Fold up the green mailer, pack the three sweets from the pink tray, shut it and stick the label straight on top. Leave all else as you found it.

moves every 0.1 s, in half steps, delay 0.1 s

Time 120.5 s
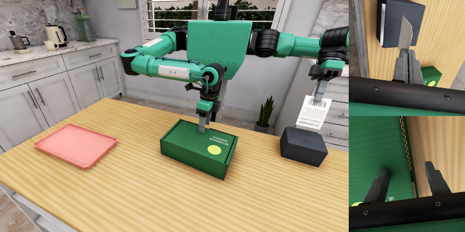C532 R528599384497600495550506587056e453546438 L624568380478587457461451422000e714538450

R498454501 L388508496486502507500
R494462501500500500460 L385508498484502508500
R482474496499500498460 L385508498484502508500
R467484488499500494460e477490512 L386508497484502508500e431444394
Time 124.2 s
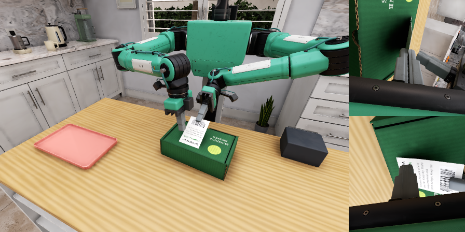C532 R505588365511599493550501587000e443543444 L522588376457550425475413456000e624527381

R529520487 L505534511
R527520486 L503524505
R525520487 L500516504
R516522492
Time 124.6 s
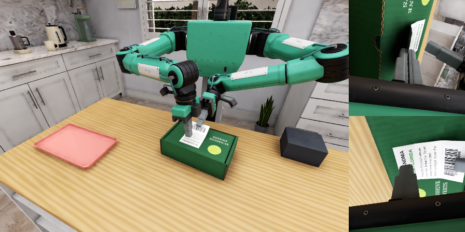C532 R511593362512599493550501587000e448545440 L523595378457550425475414456000e623533381

R506524499
R499522503
R499516503
R501508502
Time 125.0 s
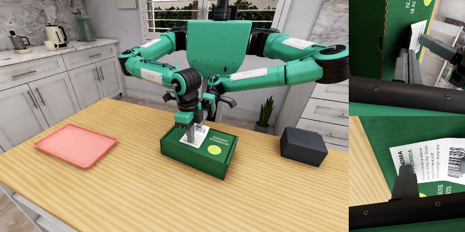C532 R513598361511599493550501587000e450547439 L523595378458550425475414456000e623533381

hold
R501502502
hold
hold
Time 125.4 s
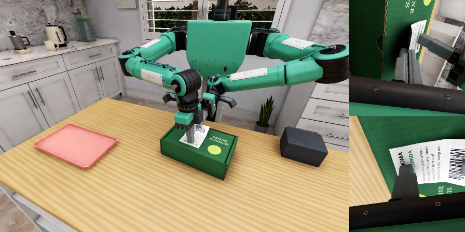C532 R513598361511599492550501587000e451548439 L523595378458550425475413456000e623533381

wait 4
L499496503500500500510
L499494503
hold
L500494504
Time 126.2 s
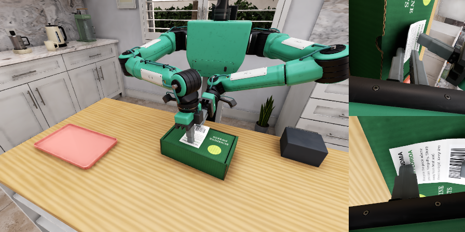C532 R513598361511599492550501587000e451548439 L523595378458550425475414456010e623533381

L509488518
Re504504498 L519478533e507486501
L527470545e509484500
R499500503 L532468545503498501540e512482501
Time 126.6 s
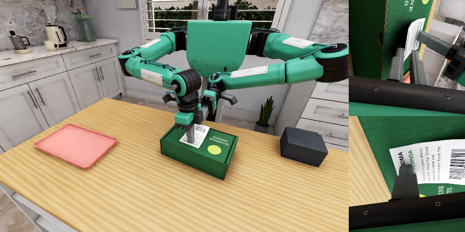C532 R513598361511599492550501587000e451548439 L525591382457550425475413456010e624531381

R502490508 L552466519510494502500
R508480516 L573466490518488504500
R520480535e489494505 L587466476525484505500
R529494548e488496506 L588466474526482507500
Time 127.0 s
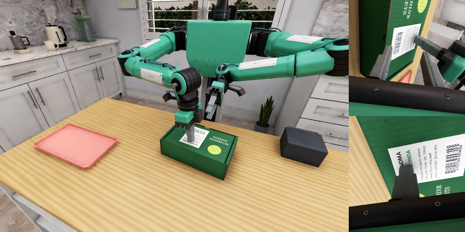C532 R514596363512599492550501587000e449547440 L538585384460556427480418447050e640526383

R520514539 L584466475525484505500
R509526518 L583466474525484505500e610474545
R501522506 L583466474525484505500
R500506504 L584466475525484505500
